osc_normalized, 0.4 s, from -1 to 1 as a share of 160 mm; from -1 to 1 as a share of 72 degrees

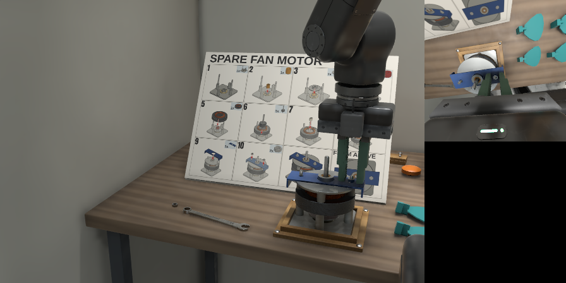R 305 214 101, 0 0 -100, -7 -100 0, 18. Base. Camera -423 157 383, 88 37 -30, 38 -92 -2

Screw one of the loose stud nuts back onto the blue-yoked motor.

[0.004, -0.003, 0.005, 0.001, 0.000, 0.662, 0.68, 0.000, 0.000, 0.000]
